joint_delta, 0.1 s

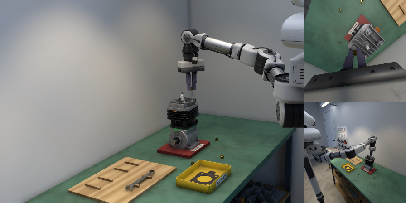R joints 63 104 -80 63 -81 105 -141, 774 -320 289, 0 1 -100, 61 79 1, 12. Torso joints 661. Base. Camera -61 1241 680, 54 -80 -25, -84 -55 -6

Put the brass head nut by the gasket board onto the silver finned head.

R501494496492491493455488 B500500500
